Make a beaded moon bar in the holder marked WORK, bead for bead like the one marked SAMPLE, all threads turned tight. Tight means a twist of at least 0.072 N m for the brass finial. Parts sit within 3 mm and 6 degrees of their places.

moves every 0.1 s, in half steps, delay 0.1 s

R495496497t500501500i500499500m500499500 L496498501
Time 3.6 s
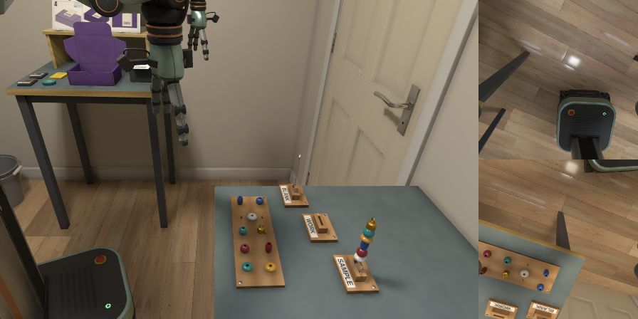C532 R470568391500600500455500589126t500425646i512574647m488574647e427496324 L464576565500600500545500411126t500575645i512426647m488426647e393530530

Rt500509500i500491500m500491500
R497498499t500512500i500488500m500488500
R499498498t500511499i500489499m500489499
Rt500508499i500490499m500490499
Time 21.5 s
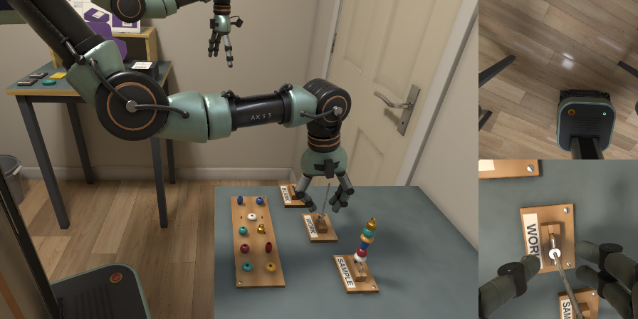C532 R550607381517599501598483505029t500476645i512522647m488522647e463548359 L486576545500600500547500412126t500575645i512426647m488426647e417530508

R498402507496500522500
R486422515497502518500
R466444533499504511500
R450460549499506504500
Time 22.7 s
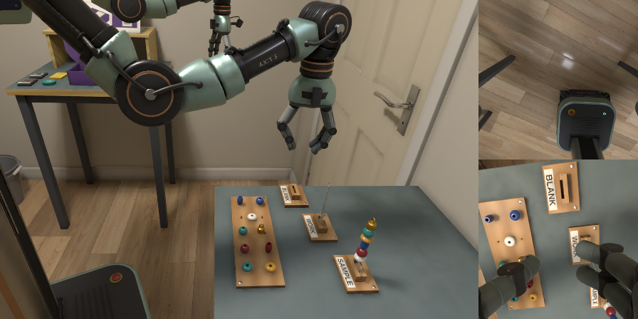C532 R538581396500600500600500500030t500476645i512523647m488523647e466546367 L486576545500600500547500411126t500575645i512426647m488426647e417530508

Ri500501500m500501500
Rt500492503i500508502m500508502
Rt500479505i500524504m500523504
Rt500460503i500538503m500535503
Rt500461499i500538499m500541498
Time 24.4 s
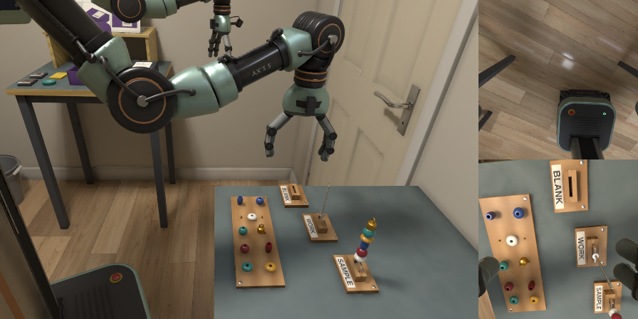C532 R534586394500600499600500504095t500442645i512554646m488554646e463549365 L486576545500600500547500412126t500575645i512426647m488426647e417530508

R460552485500486500500t500508500i500488492m500488492
R457554484500486500500t500508500i500487485m500487485
R457554484502486499500t500508497i500488487m500488487
R457554484500486500500t500509493i500489492m500489492
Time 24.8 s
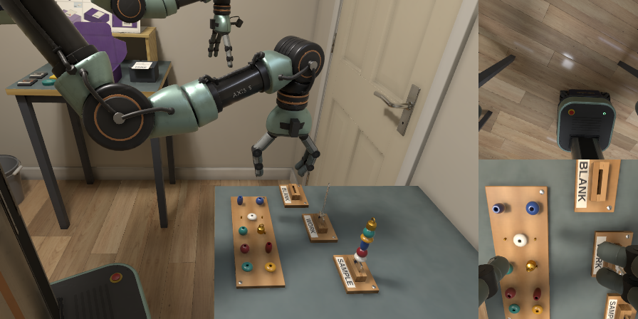C532 R527597392500600500599500513069t500451646i512536638m488536638e455554360 L486576545500600500547500412126t500575645i512426647m488426647e417530508

R460552485500486500500t500509490i500490497m500490497
R462550486500488500500t500513487i500495500m500495500
R467542487500490500500t500511490i500495500m500495500
R471536488500490500500t500509494
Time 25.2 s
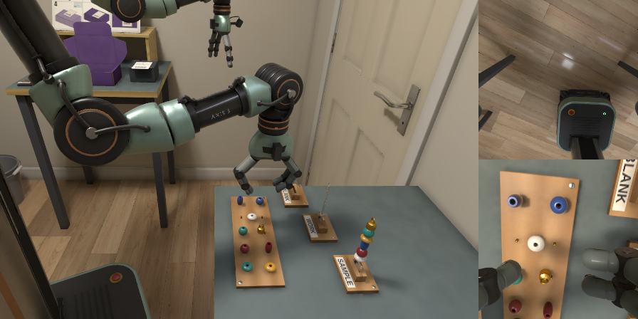C532 R519608389500600500597500523043t500464635i512524630m488524630e447557355 L486576545500600500547500412126t500575645i512426647m488426647e417530508

R474530491500492500500t500506499
R481524493500494500500t500505500
R484518495500496500500t500504500
R488512495500496500500t500505499i500498499m500498499
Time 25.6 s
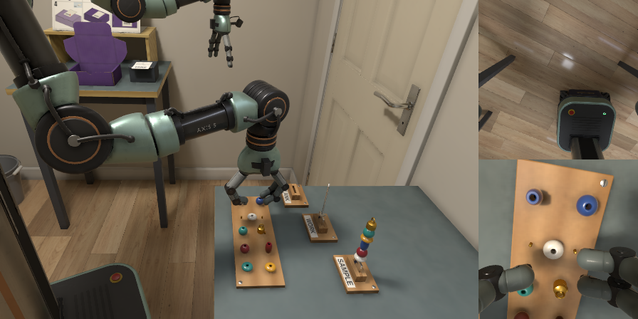C532 R514615387500600500596500528031t500474629i512522630m488522630e442559352 L486576545500600500547500412126t500575645i512426647m488426647e417530508

R491506499t500502500i500499500m500499500
Rt500502499i500497499m500497499
Rt500500501i500500501m500500501
hold
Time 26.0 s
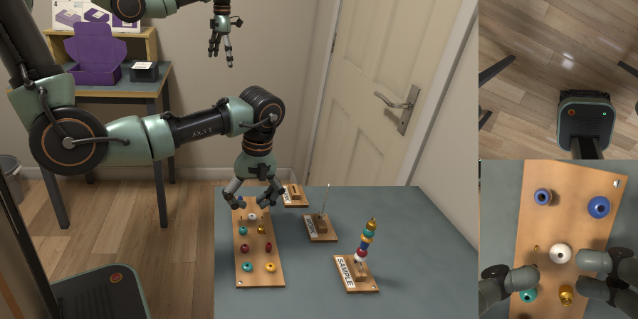C532 R512617386500600500595500530025t500478629i512520630m488520630e440559352 L486576545500600500547500412126t500575645i512426647m488426647e417530508

hold
R497498499i500501500m500501500
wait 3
R500508500
R500522500
R500532500502498499500
